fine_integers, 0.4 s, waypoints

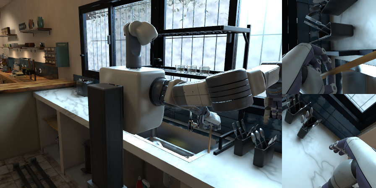R 340 -498 354, 0 0 -100, 100 0 0, 96, tips 15 -12 123, 21 106 124, 4 106 125, -13 107 122, -28 104 102. L 552 -126 151, 46 41 -79, -66 75 0, 2, tips 17 -32 107, 22 -53 107, 7 -45 63, -10 -43 56, -22 -42 51. Base. Camera -611 -770 630, 66 72 -21, 74 -68 0
33992,-49791,35379,22211,22209,-8,9600,1493,-1202,12307,2112,10564,12424,394,10632,12533,-1255,10667,12163,-2814,10436,10223,55241,-12555,15128,-8782,23443,3066,216,1707,-3168,10675,2182,-5280,10732,651,-4489,6280,-1022,-4288,5607,-2187,-4170,5070,0,0,0

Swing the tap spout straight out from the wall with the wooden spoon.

33992,-49825,35366,22218,22210,-6,9600,1492,-1200,12307,2112,10562,12425,393,10631,12533,-1256,10666,12164,-2814,10435,10224,67707,-3833,15308,-8623,23478,2936,0,1907,-3368,10475,2095,-4518,10184,651,-4492,6273,-1057,-4236,5587,-2118,-4092,5136,0,2,-1
